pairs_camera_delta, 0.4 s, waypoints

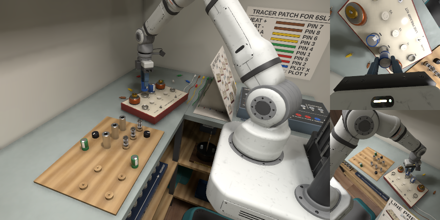R -103 -140 998, -6 85 52, 44 49 -76, 34. Base. Camera 537, 6 -85 -52

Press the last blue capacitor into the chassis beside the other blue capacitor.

position x=+1 y=+12 z=+15 rotation rx=+0.2 ry=+1.2 rz=+0.4 grip=-10 | base forward=+0 left=+0 turn_left=+0.0
